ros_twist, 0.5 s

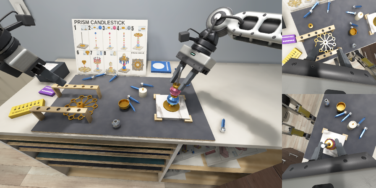R 460 -108 147, -25 43 -87, 87 50 0, 38. L 407 295 191, 36 -22 -91, -52 -85 0, 58. Base. Head 3 44. Camera 122 5 411, 72 4 -69, 6 -100 0

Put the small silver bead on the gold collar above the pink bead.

right_twist: {linear: {x: 0.035, y: -0.064, z: 0.068}, angular: {x: 0.00, y: 0.00, z: 0.00}}
right_gripper: {position: 0.038}
left_twist: {linear: {x: 0.000, y: 0.000, z: 0.000}, angular: {x: 0.00, y: 0.00, z: 0.00}}
left_gripper: {position: 0.058}
cmd_vel: {linear: {x: 0.000, y: 0.000}, angular: {z: 0.000}}
head: {pan: 0.00, tilt: 0.00}
